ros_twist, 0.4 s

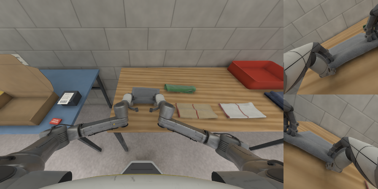R 593 -103 25, 34 14 -93, 94 -2 34, 25, tips 15 31 134, 25 72 135, 6 72 135, -11 72 131. L 598 77 24, 34 -14 -93, -94 -1 -34, 24, tips 15 -32 134, 25 -72 135, 7 -72 136, -11 -71 132. Base. Head 0 49. Camera 132 0 644, 66 0 -75, 0 -100 0

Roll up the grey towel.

right_twist: {linear: {x: 0.006, y: 0.000, z: -0.001}, angular: {x: 0.01, y: -0.13, z: -0.03}}
right_gripper: {position: 0.014}
right_thumb: {thumb_x: 0.000, thumb_y: 0.010, thumb_z: 0.000}
right_index: {index_x: -0.002, index_y: -0.015, index_z: 0.001}
right_middle: {middle_x: 0.000, middle_y: -0.014, middle_z: 0.001}
right_ring: {ring_x: 0.000, ring_y: -0.016, ring_z: 0.001}
left_twist: {linear: {x: 0.006, y: -0.001, z: -0.001}, angular: {x: -0.01, y: -0.13, z: 0.02}}
left_gripper: {position: 0.003}
left_thumb: {thumb_x: 0.002, thumb_y: -0.012, thumb_z: 0.000}
left_index: {index_x: 0.000, index_y: 0.015, index_z: 0.001}
left_middle: {middle_x: 0.000, middle_y: 0.015, middle_z: 0.000}
left_ring: {ring_x: 0.000, ring_y: 0.018, ring_z: -0.001}
cmd_vel: {linear: {x: 0.000, y: 0.000}, angular: {z: 0.000}}
head: {pan: 0.00, tilt: 0.00}
